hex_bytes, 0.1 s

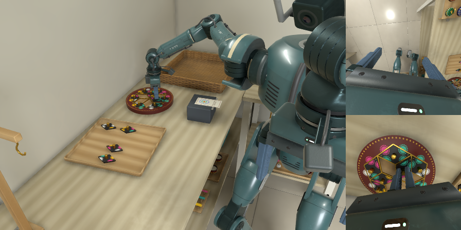R -113 699 1209, 0 100 1, 9 1 -100, 11. L 171 323 271, 0 100 0, -74 0 67, 110. Base. Camera 749, -2 56 83, 100 4 0

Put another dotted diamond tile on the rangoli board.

7F47FB81D800800800FEE800800800800800800000800800800
